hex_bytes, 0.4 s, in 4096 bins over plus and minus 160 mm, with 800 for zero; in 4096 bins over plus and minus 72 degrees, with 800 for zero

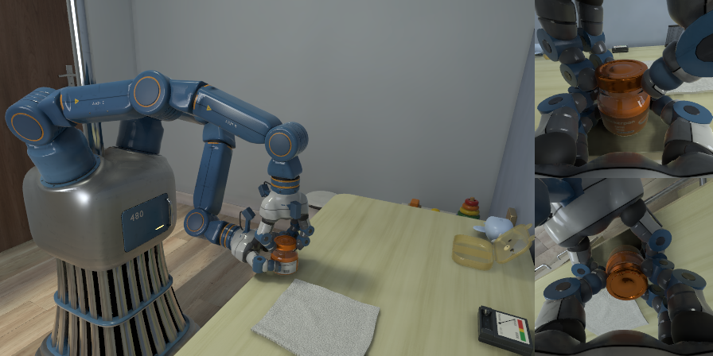R 46 381 707, 1 100 -1, 86 0 52, 36, tips 0 -29 114, 18 28 116, -19 31 117. L 43 424 710, 87 10 -49, -49 0 -87, 51, tips 0 37 115, 16 -35 117, -15 -37 117. Camera 453, 1 32 95, 100 -3 0

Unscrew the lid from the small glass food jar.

7CC7CD7F8800803324D0B8008008007F37F67F48217FA7EF800800800800800800AFB800800800800800800800800800
